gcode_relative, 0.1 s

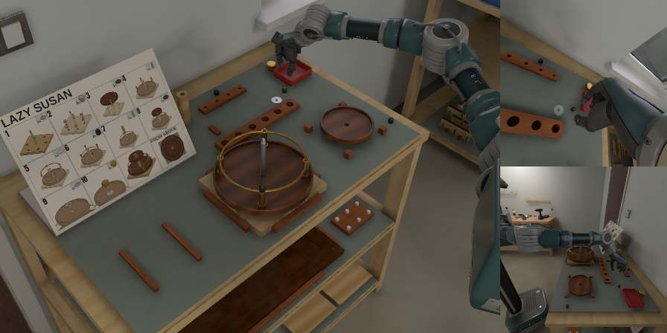R 615 -599 132, 0 0 -100, 73 -69 0, 15, tips 15 26 125, 15 67 126, 6 44 74, -10 40 66, -22 39 59. Base. Camera 302 715 1066, 22 -68 -70, -95 -30 0

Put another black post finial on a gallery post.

G91 G1 X2.3 Y-10.3 Z-16.9
